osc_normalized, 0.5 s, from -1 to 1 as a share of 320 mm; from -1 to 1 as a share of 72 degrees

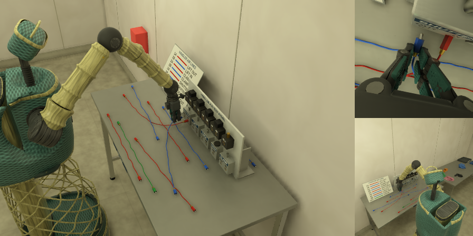R 788 -48 55, 12 0 -99, 5 -100 1, 13. Base. Camera 179 -1624 1368, 29 73 -61, 93 -37 0

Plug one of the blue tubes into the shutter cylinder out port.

[0.045, 0.004, 0.007, 0.000, 0.002, 0.000, 1.00, 0.000, 0.000, 0.000]
